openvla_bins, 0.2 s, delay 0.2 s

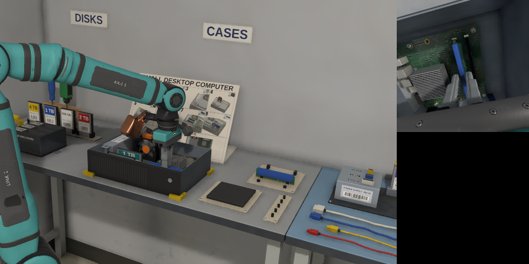R -104 101 1447, -5 94 33, -43 28 -86, 13. Base. Camera 1430, 5 -94 -32

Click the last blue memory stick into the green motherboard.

139 113 123 128 128 128 29 128 128 128
